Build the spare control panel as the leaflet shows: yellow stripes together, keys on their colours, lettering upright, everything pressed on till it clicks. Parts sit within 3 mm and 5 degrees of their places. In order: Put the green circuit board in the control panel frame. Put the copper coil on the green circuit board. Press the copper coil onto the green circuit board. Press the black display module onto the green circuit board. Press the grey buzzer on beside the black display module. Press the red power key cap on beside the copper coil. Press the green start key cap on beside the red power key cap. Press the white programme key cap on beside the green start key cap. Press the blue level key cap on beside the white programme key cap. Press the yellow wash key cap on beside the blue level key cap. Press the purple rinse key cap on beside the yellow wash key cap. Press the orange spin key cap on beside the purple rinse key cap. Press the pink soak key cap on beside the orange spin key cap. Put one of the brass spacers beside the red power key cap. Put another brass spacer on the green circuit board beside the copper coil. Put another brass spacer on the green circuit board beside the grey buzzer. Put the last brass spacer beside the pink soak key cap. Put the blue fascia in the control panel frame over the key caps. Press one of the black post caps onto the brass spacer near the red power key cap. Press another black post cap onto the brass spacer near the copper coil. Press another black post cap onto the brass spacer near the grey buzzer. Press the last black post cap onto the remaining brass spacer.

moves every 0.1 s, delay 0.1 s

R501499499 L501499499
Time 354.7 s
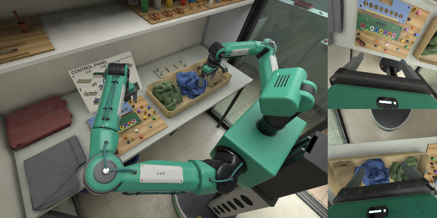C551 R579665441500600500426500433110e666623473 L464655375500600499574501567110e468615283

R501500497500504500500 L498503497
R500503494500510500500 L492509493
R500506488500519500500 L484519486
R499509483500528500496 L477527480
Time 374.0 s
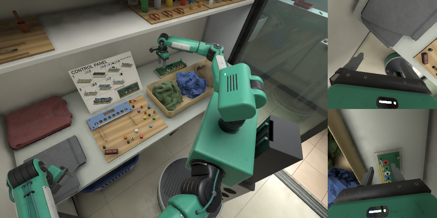C551 R507696519500600500445500584049e597644492 L407683287500600500541500591110e468630215

R463493457
R464493456500500501488
R465494454
R468495452e465493495
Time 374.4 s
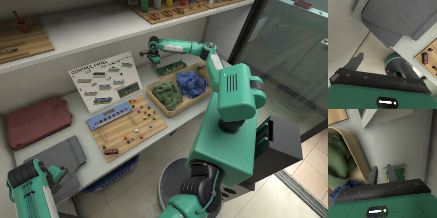C551 R492694501500600500445500584025e585643492 L407683287500600500541500591110e468630215

R471497450
R475498448
R481499446
R486499445
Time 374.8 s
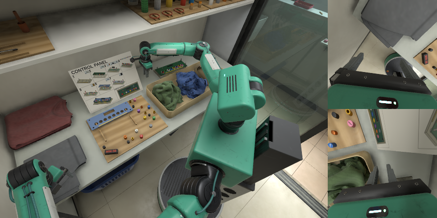C551 R479693480500600501445499584025e572641489 L407683287500600500541500591110e468631215

R491499444
R495499442
R499499442e477495492
R502500443
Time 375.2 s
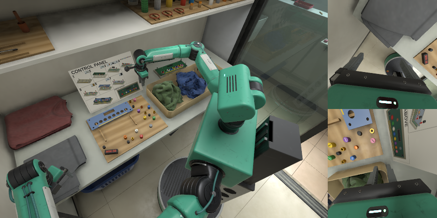C551 R475693459499600501445499584025e563641487 L407683287500600500541500591110e468631215

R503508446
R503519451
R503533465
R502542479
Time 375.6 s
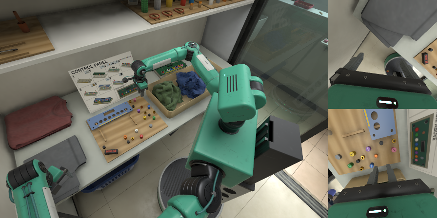C551 R475697434499600501445499584025e554640483 L407683286500600500541500591110e468631215

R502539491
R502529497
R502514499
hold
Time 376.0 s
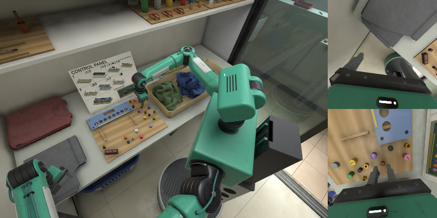C551 R475712428500600500445499584025e551647482 L407683287500600500541500591110e468631215

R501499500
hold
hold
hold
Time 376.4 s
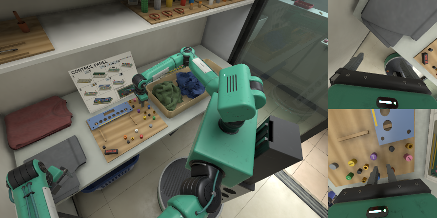C551 R475713428499600500445499584025e551648482 L407683286500600500541500591110e468631215

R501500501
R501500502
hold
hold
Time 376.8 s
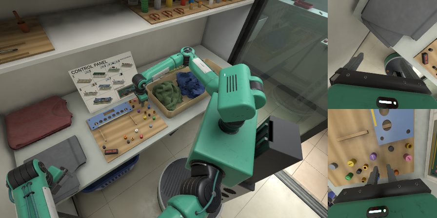C551 R475713428499600500445499584025e551648482 L407683286500600500541500591110e468631215

R502499500
hold
R502499504e499497499
R503499511
R504499520
R506499529
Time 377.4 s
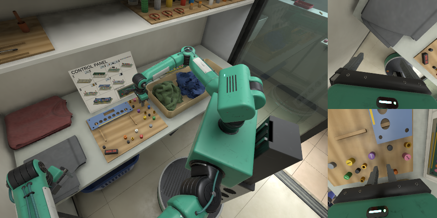C551 R476713430500600500445499584025e552647483 L407684286500600500541500591110e468631215

R506500531
R505500525
R503500516
R502499507
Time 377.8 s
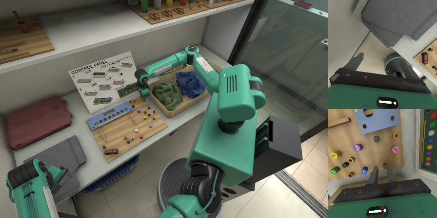C551 R477713440499600500445500584025e559648486 L407683287500600500541500591110e468631215

hold
hold
hold
R501505500
R502510500
